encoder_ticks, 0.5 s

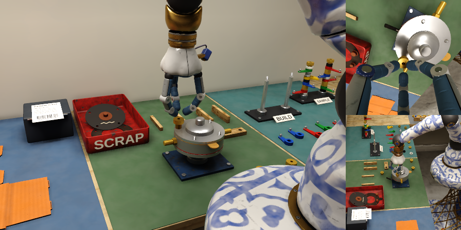R joints -42 33 -54 115 36 49 164, 468 -7 140, 1 0 -100, -96 28 -1, 15, tips 0 -16 145, 14 7 144, -13 8 144. Torso joints 573. Base. Camera -65 379 429, 75 -52 -42, -56 -83 3
1572,2427,1439,3361,2459,2605,3914,15,0,-16,145,14,7,144,-13,8,144,573,0,0,2048

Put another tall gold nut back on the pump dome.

1647,2300,1460,3435,2323,2579,3429,35,0,-26,147,22,13,147,-22,13,147,573,0,0,2048
